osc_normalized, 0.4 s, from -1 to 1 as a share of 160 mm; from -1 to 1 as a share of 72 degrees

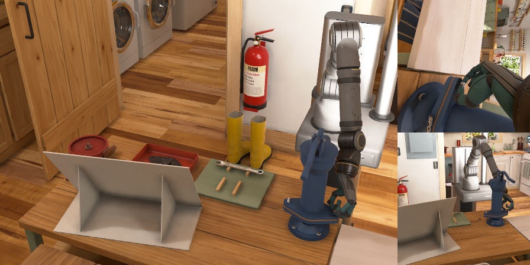R 510 99 78, 37 -45 -81, 73 68 -4, 5, tips 15 26 90, 15 50 91, 5 37 62. Base. Camera 1646 207 1035, -77 -36 -53, -41 91 -2

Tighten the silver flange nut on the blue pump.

[-0.020, -0.006, -0.009, 0.133, 0.020, -0.351, 1.00, 0.000, 0.014, -0.008, 0.001, -0.023, -0.010, 0.000, 0.000, -0.017, 0.000, 0.000, 0.000]
